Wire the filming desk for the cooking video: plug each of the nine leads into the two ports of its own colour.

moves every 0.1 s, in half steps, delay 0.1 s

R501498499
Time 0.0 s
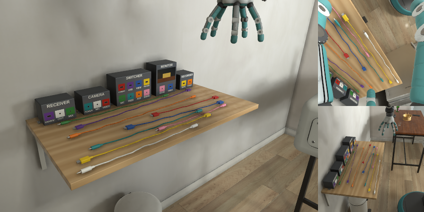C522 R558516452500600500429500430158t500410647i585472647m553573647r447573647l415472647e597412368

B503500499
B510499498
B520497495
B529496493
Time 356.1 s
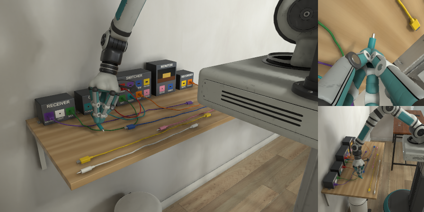C522 R451581434481593468416467456000t500491650i506497650m509505651r500505649l495498650e518443423

R499498514523458501500
R496496514523458501500
R496498514521458500500
R498498513521456500500
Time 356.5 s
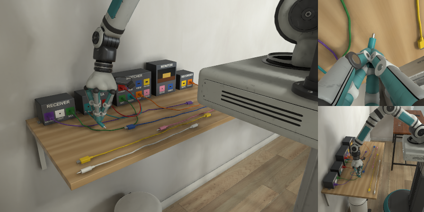C522 R450581438488597479437476426000t500491650i506497650m509505651r500505649l495498650e517443420

R499498514523456499500
R498498515523456499500
R498498515521456497500
R498498515521456497500
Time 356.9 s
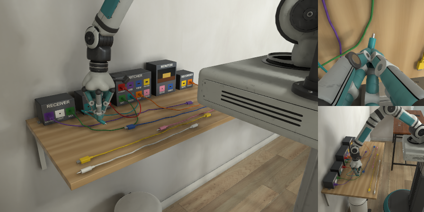C522 R449581441494599492465491407000t500491650i506497650m509505651r500505649l495498650e515443418

R498498515521456497500
R496498514520456496500
R496500514519456494500
R498500515519456494500
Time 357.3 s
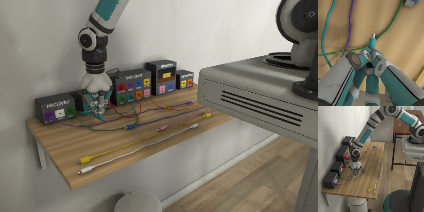C522 R447581445497600506498506400000t500491650i506497650m509505651r500505649l495498650e514444415

R498500515519456494500
R498498515519456494500
R496500517519456494500
R497500518517456493500
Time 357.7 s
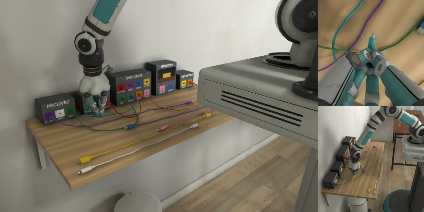C522 R446582449497598519531519407000t500491650i506497650m509505651r500505649l495498650e513445413

R499500517519456491500
R498500515518458490500
R496502517518458490500
R496502520516458491500
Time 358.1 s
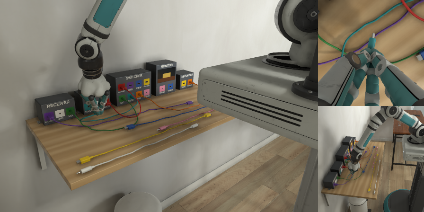C522 R445582453495595531561527425000t500491650i506497650m509505651r500505649l495498650e511445412

R497502518516458491500
R497500518516456488500
R495502518518456487500
R494502521518458487500
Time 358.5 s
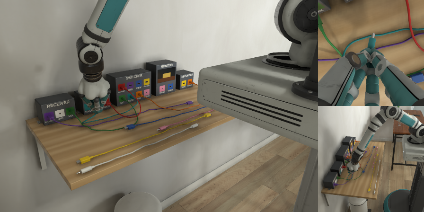C522 R443583457491591540583529453000t500491650i506497650m509505651r500505649l495498650e510447412

R494504521516458488500
R494504521515458487500
R493504522515460487500
R490504525515464490500
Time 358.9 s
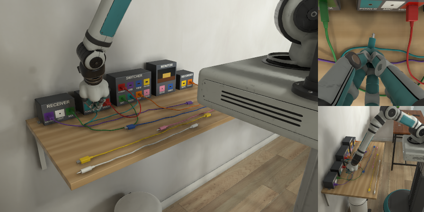C522 R441584462486587547596523485000t500491650i506497650m509505651r500505649l495498650e509449412

R490506525512470492500
R492506524509480495500
R492504521506488498500
R492502515
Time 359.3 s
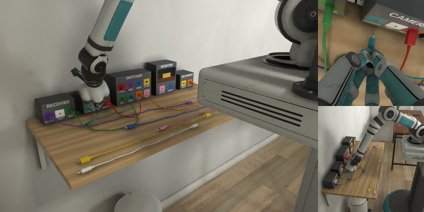C522 R438586468481584551598517509000t500491650i506497650m509505651r500505649l495498650e508452415

R497502508
R500500503501500501500
hold
hold
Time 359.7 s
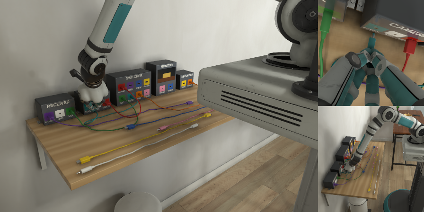C522 R437587470480583552598517512000t500491650i506497650m509505651r500505649l495498650e507453416

hold
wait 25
R500496506
R498496510501502501500
R499498508
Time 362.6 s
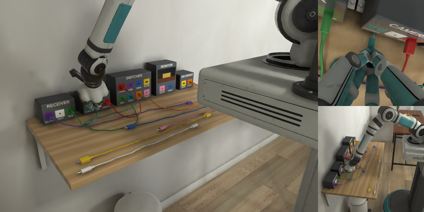C522 R436587470480583552598517512000t500491650i506497650m509505651r500505649l495498650e507453416

R503498503
R501498501
R498498504
R498498507
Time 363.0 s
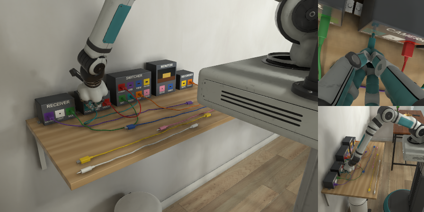C522 R436587472480582553598517511000t500491650i506497650m509505651r500505649l495498650e507454416

R498496507
Rl556518432
hold
Rt500545457
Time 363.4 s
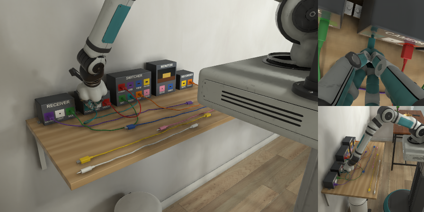C522 R435586473480583553598517511001t500491649i506497651m509505652r501505649l494499650e507454417

hold
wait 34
R497498503
R494498505
R493496507
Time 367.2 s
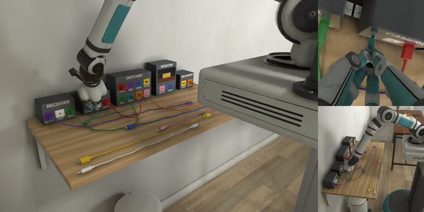C522 R435587473480583553598517511001t500491649i506497651m510505652r501505649l494499650e507455417

R492496509l556517432
R491496511
R491498511t500544458m458452429r529452434l556515432
R498500507t500544459i443519433m458452431r529453436l556515435
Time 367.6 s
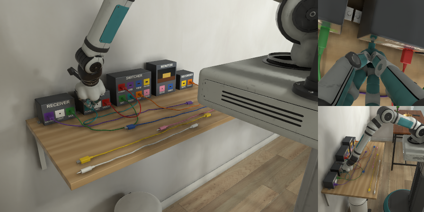C522 R433586474480583553598517511001t500492649i507497651m511505652r502505649l494500650e506456417

R501498507t500541464i446519441m459454439r527455445l553514443
R501498504t500538468i449518449m462457447r526458452l549514451
Rt500533474i455517460m466462458r523462463l543512461
R504500502t500527480i463515471m471468469r519469473l535510472
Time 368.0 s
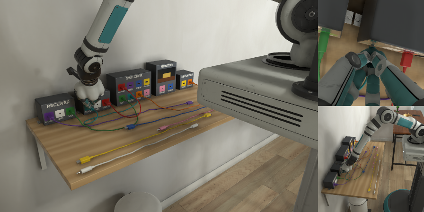C522 R432586475479583553598517511001t500492649i507497651m511505652r502505649l495500650e506456418

Rt500521486i472513481m477475479r514476482l526507482
Rt500515491i482510489m483484488r509485491l515505490
Rt500509495i492508495m489492494r502493497l505502496
Rt500509494m489491493
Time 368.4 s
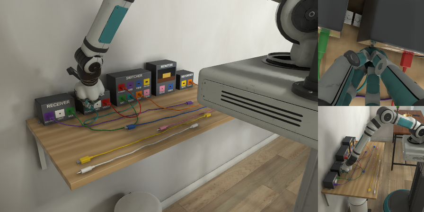C522 R432586475479582553598517511004t500490650i508496651m513506652r502504648l493499650e506456418

Rt500509494i492509495m489491493r502493497
Rm490490493
Rt500509495i492509495r502494496l507502495
Rt500508495
